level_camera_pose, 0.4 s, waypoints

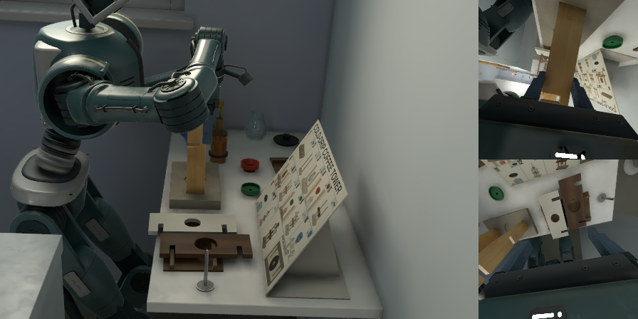R -38 591 1432, 0 100 0, 3 0 -100, 110. L -78 723 1776, 6 49 -87, 100 -1 6, 49. Base. Camera 890, 3 42 91, 100 -6 0
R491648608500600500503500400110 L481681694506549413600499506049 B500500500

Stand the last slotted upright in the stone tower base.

L481684694506550414600499506038
